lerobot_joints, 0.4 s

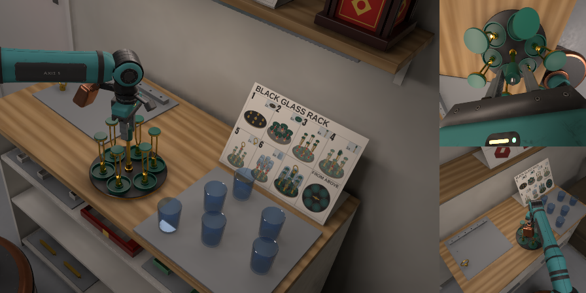R joints 45 1 95 0 83 -144, 488 -434 174, 0 0 -100, -99 -15 0, 38. Base. Camera -449 -1083 1064, 73 27 -63, 43 -90 11
{"j1.pos": 45.5, "j2.pos": 1.0, "j3.pos": 95.2, "j4.pos": 0.1, "j5.pos": 83.5, "j6.pos": -144.1, "grip.pos": 34, "forward.pos": 0.0, "left.pos": 0.0, "turn_left.pos": 0.0}

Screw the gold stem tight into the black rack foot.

{"j1.pos": 45.4, "j2.pos": 1.1, "j3.pos": 95.1, "j4.pos": 0.1, "j5.pos": 83.7, "j6.pos": -144.2, "grip.pos": 0, "forward.pos": 0.0, "left.pos": -0.1, "turn_left.pos": 0.0}
